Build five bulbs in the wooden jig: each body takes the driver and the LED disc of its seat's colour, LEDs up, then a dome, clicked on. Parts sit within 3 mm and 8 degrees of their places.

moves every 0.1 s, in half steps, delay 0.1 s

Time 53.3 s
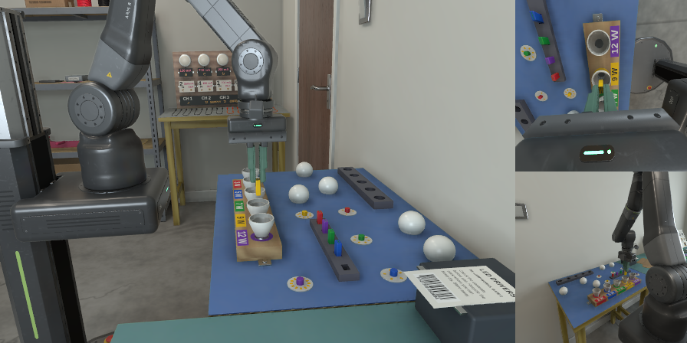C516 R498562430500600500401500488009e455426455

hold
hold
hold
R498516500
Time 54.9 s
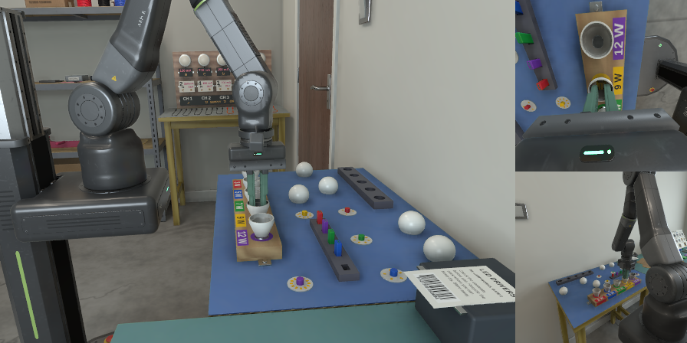C516 R498574430500600500401500489012e466432453

R498472500
R498470500
R500472502
R498482502
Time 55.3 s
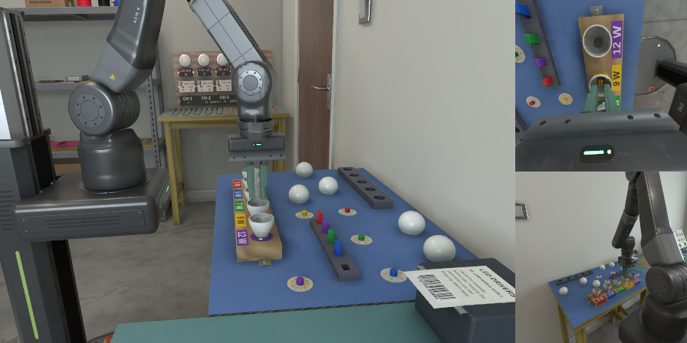C516 R498568430500600500401500489012e460429454

hold
R498500500
hold
hold
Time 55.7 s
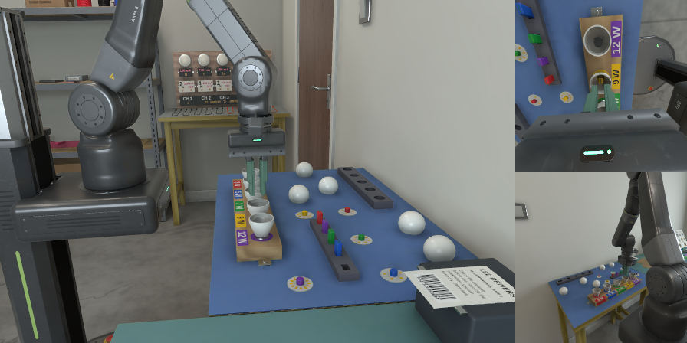C516 R498568430500600500401500488012e459428454

hold
R498498500500500500489
hold
hold
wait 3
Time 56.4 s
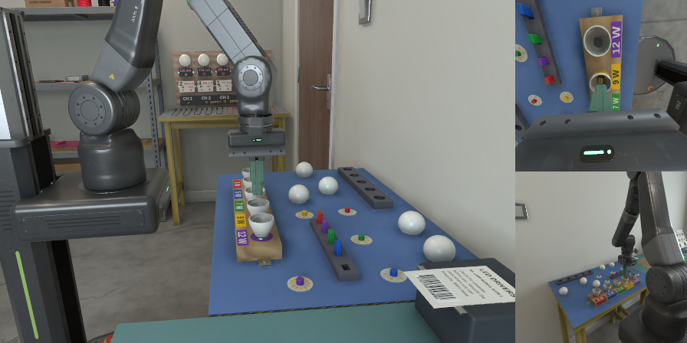C516 R498567430500600500401500489000e459428454

R500508500
R500524500
R500536500
R500538500
R498534500
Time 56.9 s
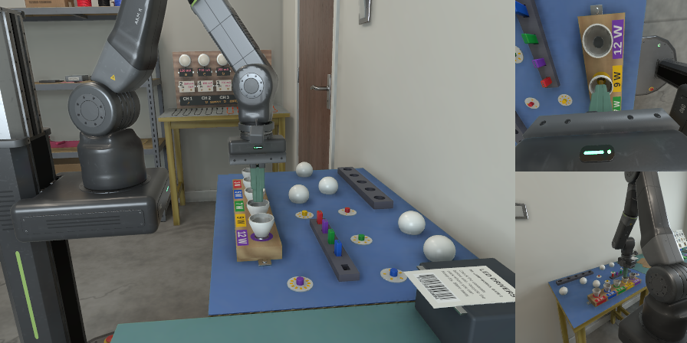C516 R498573430500600500401500489000e466432453

R498524500
R498514500500504500500
R498506500500508500500
R498506500500514500500
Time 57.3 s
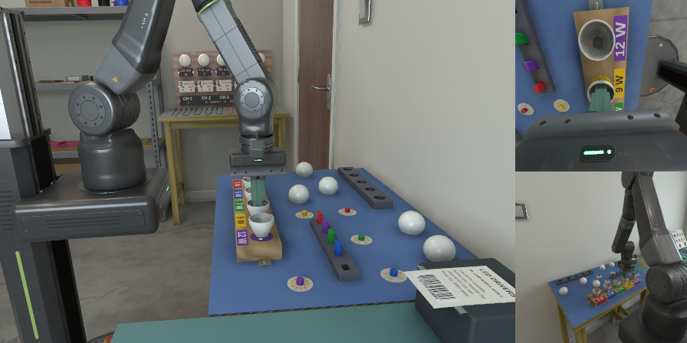C516 R498577430500600500400500490000e469434452

R498506500500518500500
R498506502500520500500
R498506502500520500500
R498506500500518500500
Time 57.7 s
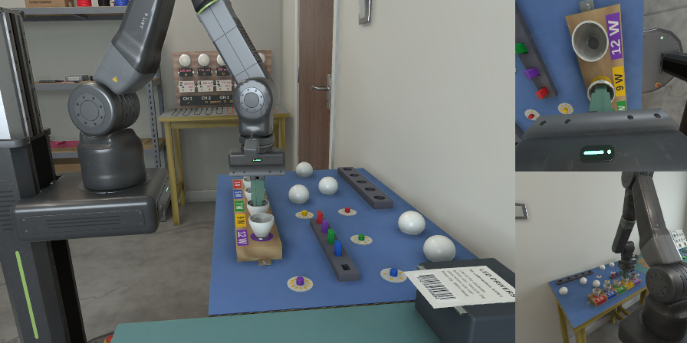C516 R498577430500600500400500502000e469434452

R498506500500518500500
R498506500500518500500
R498506500500516500500
R498506500500512500500
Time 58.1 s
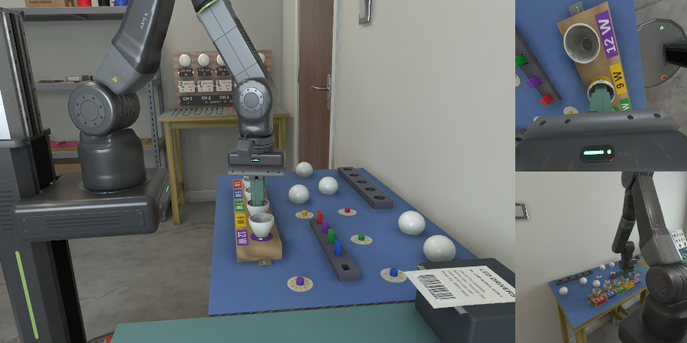C516 R498577430500600500401500516000e469434452

hold
R498500500
R498488500
R498472502
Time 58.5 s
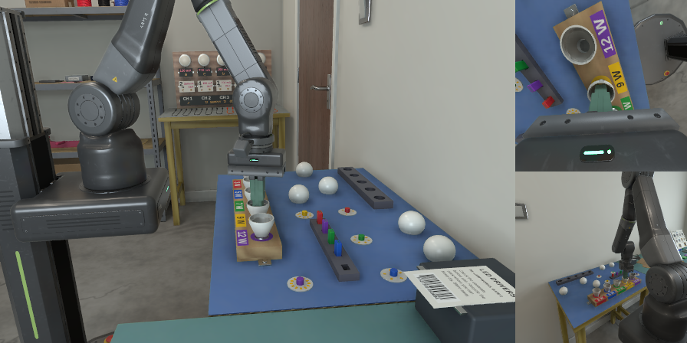C516 R498577430500600500402500520000e468433453

R498458502
R498458500
R498468500
R498480500
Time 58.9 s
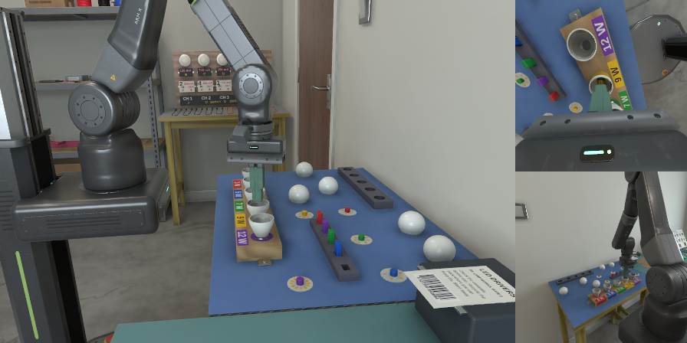C516 R498569430500600500402500520000e460429454

hold
hold
hold
hold
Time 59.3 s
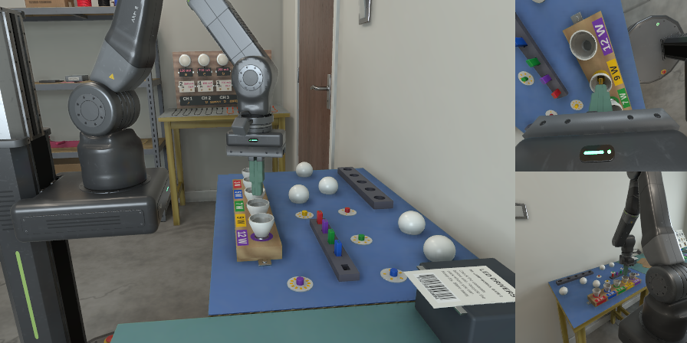C516 R498568430500600500402500520000e459428454

hold
R500502500
R500514502
R500530502
R498538502
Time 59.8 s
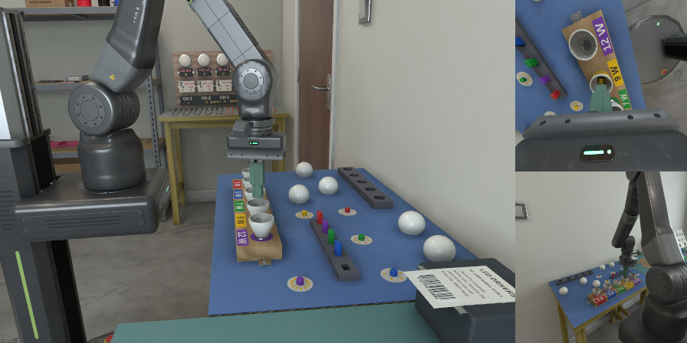C516 R498571430500600500402500520000e463430454

R498538500
R498530500
R498520500
R498508500500494500500
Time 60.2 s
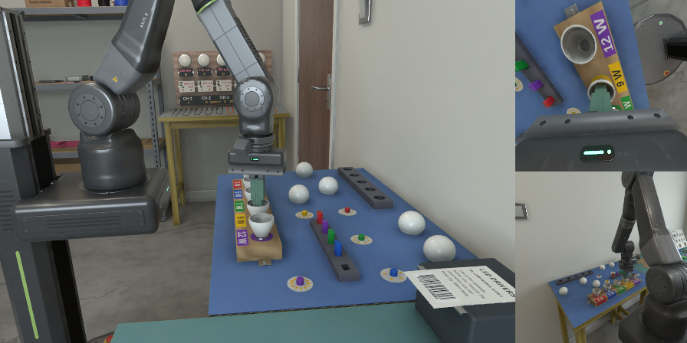C516 R498577430500600500402500520000e469434453

R498506500500488500500
R498506500500486500500
R498506500500482500500
R498506500500480500500
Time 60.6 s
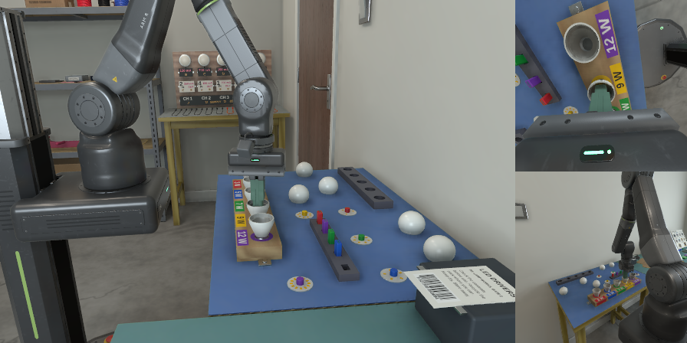C516 R498577430500600500400500509000e469434453

R498506500500482500500
R498506500500484500500
R498506502500486500500
hold
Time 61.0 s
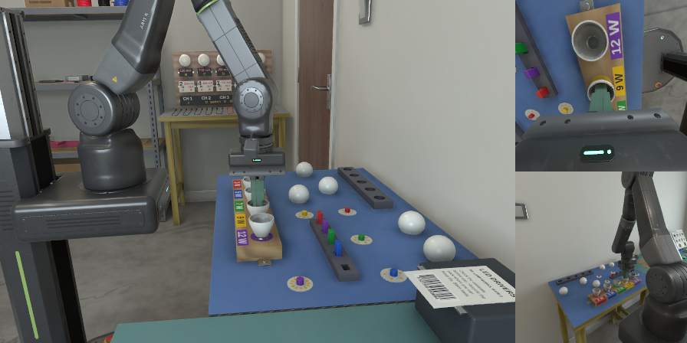C516 R498577430500600500400500497000e469434453

R498504500
R498494500
R498482500
R498464500
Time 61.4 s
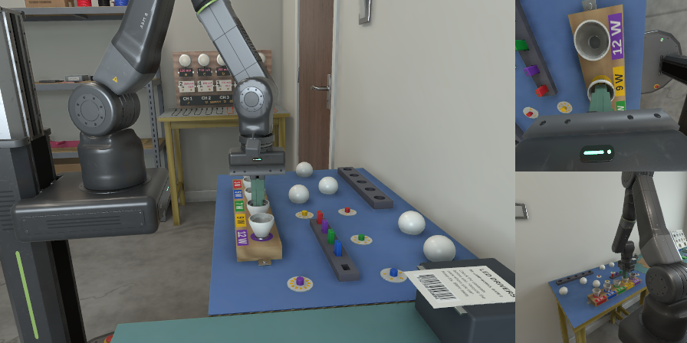C516 R498576430500600500400500496000e467433453

R498456500
R498462500
R500474502
R500486502
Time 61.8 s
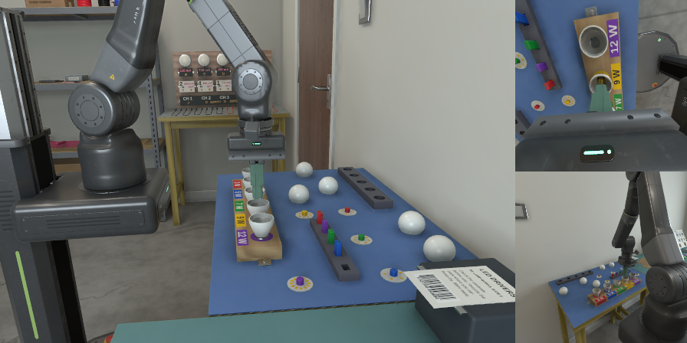C516 R498568430500600500400500496000e460429454

hold
hold
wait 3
R498502500
R498516500
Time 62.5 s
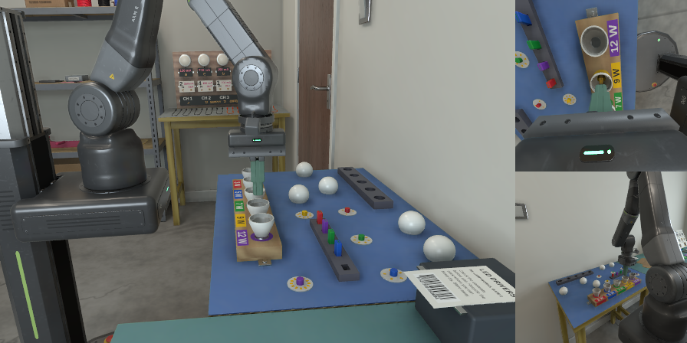C516 R498568430500600500400500496000e460429454

R498530498
R498536500
R498538500
R498530500
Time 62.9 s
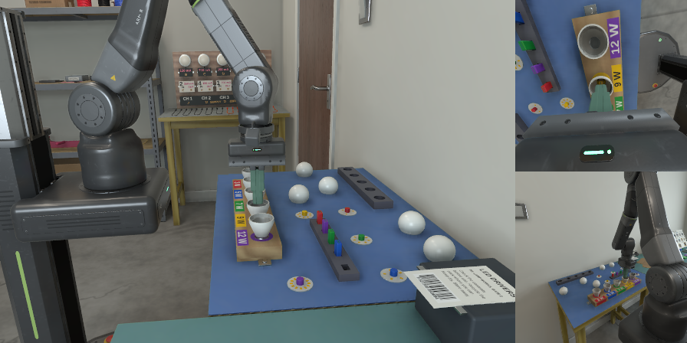C516 R498573430500600500400500496000e465431453

R498520500500498500500
R498508500500494500500
R498506502500488500500
R498506502500484500500
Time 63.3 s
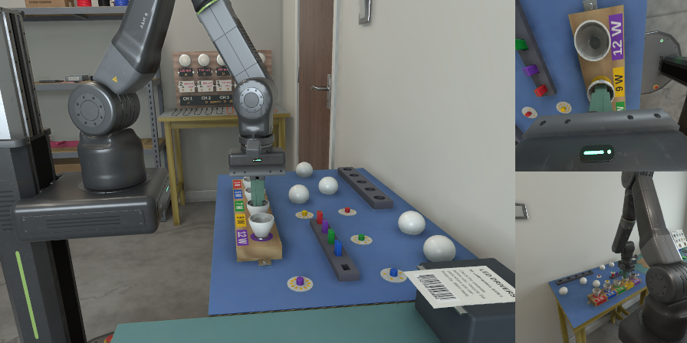C516 R498577430500600500400500493000e469434452

R498506500500484500500
R498506500500484500500
R498506500500486500500
hold
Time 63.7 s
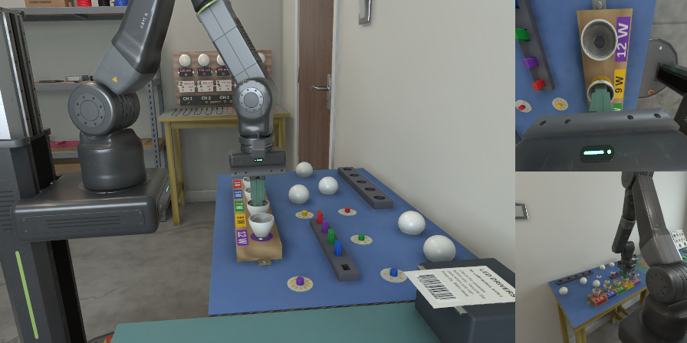C516 R498577430500600500401500483000e469434452

R498504500
R498494500
R498482500
R498464500
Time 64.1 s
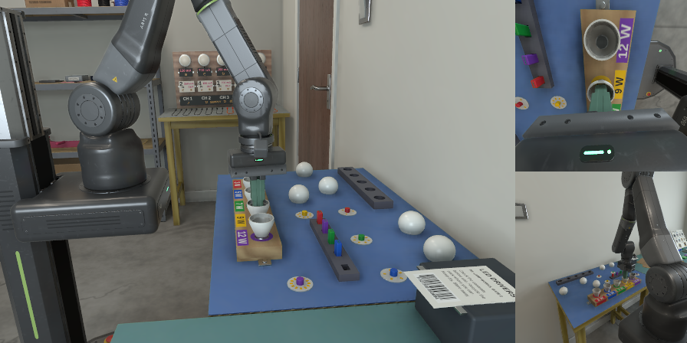C516 R498577430500600500402500480000e468434453

R498456502
R498462502
R500474500
R500486500
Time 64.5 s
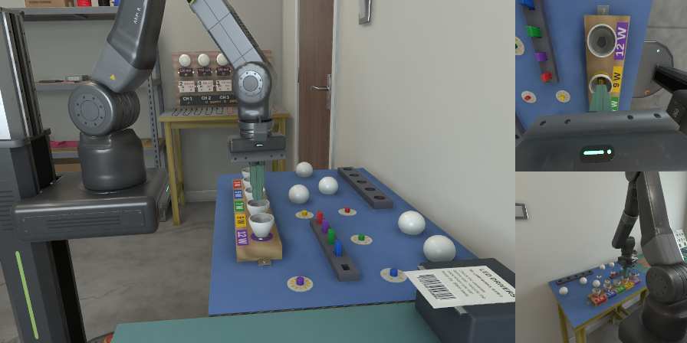C516 R498569430500600500402500480000e460429454

hold
hold
hold
R502480498
R507464495500500500522
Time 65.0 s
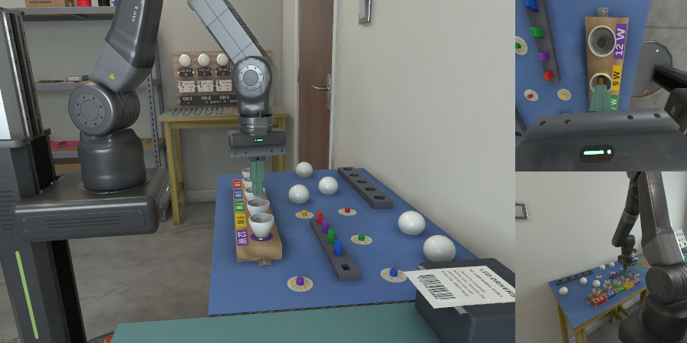C516 R498567430500600500402500480000e458428455

R526466485500502500500
R548480473500506500500
R570500458500508500500
R584516450500508500500
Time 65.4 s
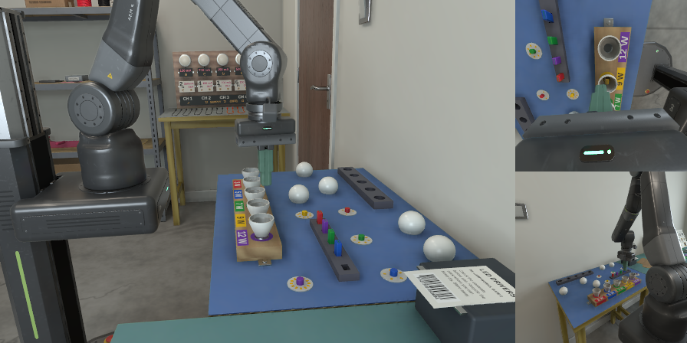C516 R504561427500600500402500482000e457428454

R590524449500508500500
R586526449500508498500
R575528455498508498500
R562532464498506500500
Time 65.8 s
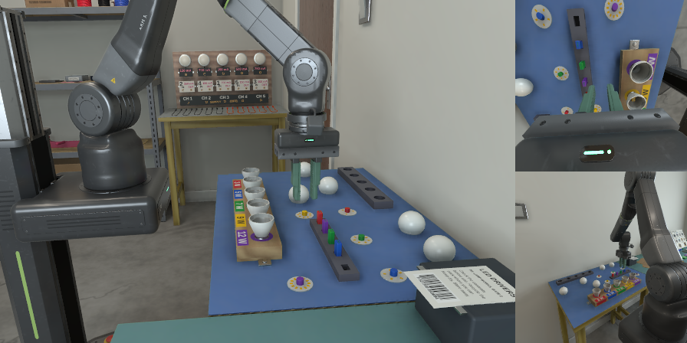C516 R526567414500600500401500489022e475440445

R537534479500504500500
R515534491500502498500
R502520500
hold
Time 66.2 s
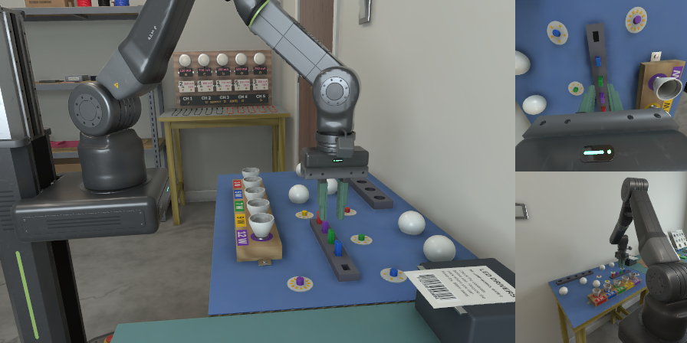C516 R533574410499600500400499491022e481445442

hold
hold
R496510501
R496522501
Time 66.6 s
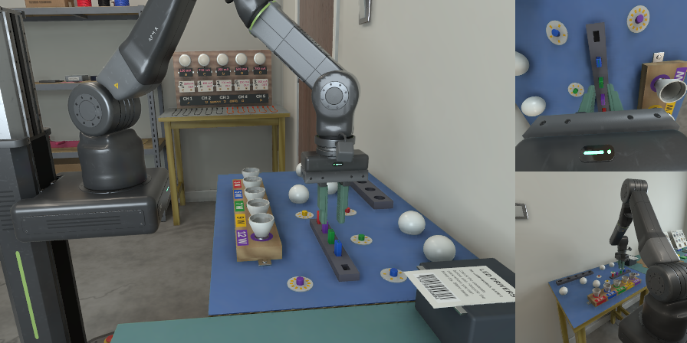C516 R533575410500600500400500491022e482446442

R498526500
R498520502
R498510502
hold
